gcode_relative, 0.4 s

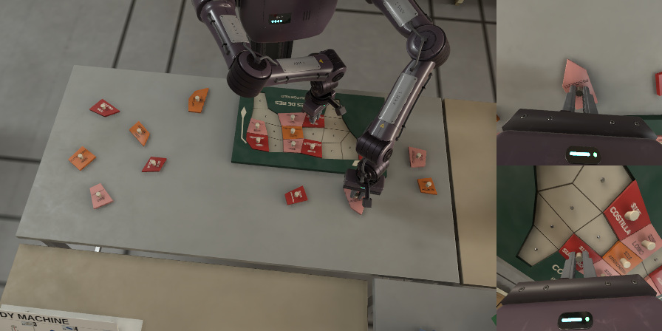R 278 84 32, 0 0 -100, 59 -80 0, 12. L 571 153 24, 0 0 -100, -37 -93 0, 12. Base. Camera 1060 -284 1345, -44 8 -90, 16 99 1

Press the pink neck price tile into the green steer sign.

T1 G91 G1 X0.1 Y0.2 Z4.2 A0.0 B0.0 C0.0 S0.4
T2 G91 G1 X0.3 Y-0.2 Z-0.2 A0.0 B0.0 C0.0 S0.3
